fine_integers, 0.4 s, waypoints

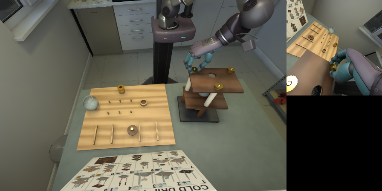R 565 24 274, 0 -1 -100, -16 -99 1, 16, tips 13 31 123, 27 61 125, 7 63 125, -10 43 56, -22 42 51. Base. Camera 957 -191 662, -58 -2 -82, 5 100 -5
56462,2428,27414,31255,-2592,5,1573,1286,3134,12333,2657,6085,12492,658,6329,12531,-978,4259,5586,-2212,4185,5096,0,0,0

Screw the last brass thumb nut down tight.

56508,2377,27452,31221,-3380,32,0,2920,7235,10026,2052,4043,11546,479,3992,11298,-986,4276,5563,-2157,4112,5116,8,-20,1
